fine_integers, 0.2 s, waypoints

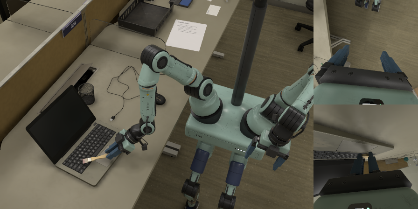R 311 -441 50, 48 -60 -65, 78 62 0, 19. L 296 167 329, 4 -18 -98, -6 98 -19, 94. Camera 1181 99 1404, -65 -25 -72, -39 92 3
31144,-44102,4978,10075,20888,-4644,1887,29572,16704,32918,-965,30890,-2870,9400

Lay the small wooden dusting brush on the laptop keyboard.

31184,-44122,3735,10083,20866,-4648,1711,29557,16716,32919,-965,30896,-2875,9400
